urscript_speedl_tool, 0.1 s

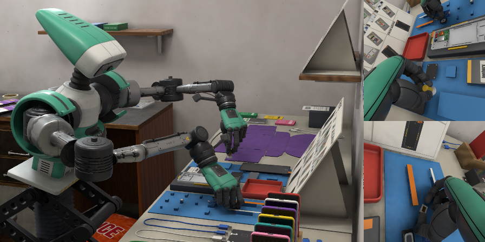R 121 618 1367, 7 100 6, 63 0 -77, 11, tips 17 29 107, 17 65 108, 6 44 75, -10 40 66, -22 39 60. L 151 539 1675, 0 100 0, -30 0 95, 4, tips 14 -36 125, 24 -55 125, 6 -56 125, -10 -43 56, -22 -42 51. Base. Camera 614, 0 25 97, 100 2 0

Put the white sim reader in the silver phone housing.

speedl(in_tool([-0.001, -0.003, -0.002, 0.00, 0.00, 0.00]), a=5) # right
rq_move(228) # right
set_thumb([-0.001, 0.016, 0.004]) # right
set_index([0.001, -0.015, 0.000]) # right
set_middle([0.000, 0.000, 0.000]) # right
set_ring([0.000, 0.000, 0.000]) # right
set_little([0.000, 0.000, 0.000]) # right
speedl(in_tool([0.000, 0.000, 0.000, 0.00, 0.00, 0.00]), a=5) # left
rq_move(255) # left
set_thumb([0.000, 0.000, 0.000]) # left
set_index([0.000, 0.000, 0.000]) # left
set_middle([0.000, 0.000, 0.000]) # left
set_ring([0.000, 0.000, 0.000]) # left
set_little([0.000, 0.000, 0.000]) # left
set_base([0.000, 0.000, 0.00])
